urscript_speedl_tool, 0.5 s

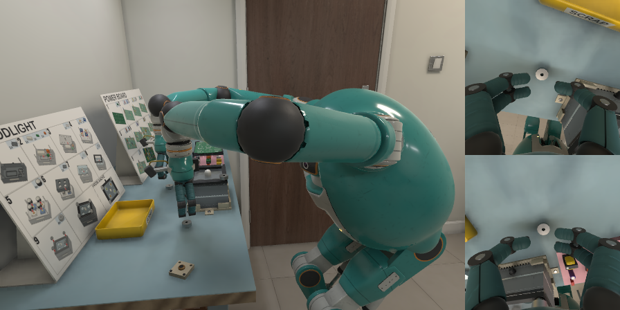R -230 317 851, 0 100 0, 14 0 99, 34, tips 0 -26 129, 12 25 131, -12 25 130. L -129 320 606, 0 100 0, -28 0 96, 34, tips 0 26 130, 12 -25 131, -12 -25 131. Base. Camera 365, -1 28 96, 100 3 0

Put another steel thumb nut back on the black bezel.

speedl(in_tool([-0.002, 0.001, 0.047, 0.00, 0.00, -0.01]), a=5) # right
rq_move(188) # right
set_thumb([0.000, 0.000, 0.000]) # right
set_index([0.000, 0.000, 0.000]) # right
set_middle([0.000, 0.000, 0.000]) # right
speedl(in_tool([-0.002, 0.000, 0.045, 0.00, -0.01, 0.00]), a=5) # left
rq_move(187) # left
set_thumb([0.000, 0.000, 0.000]) # left
set_index([0.000, 0.000, 0.000]) # left
set_middle([0.000, 0.000, 0.000]) # left
set_base([0.000, 0.000, 0.000])
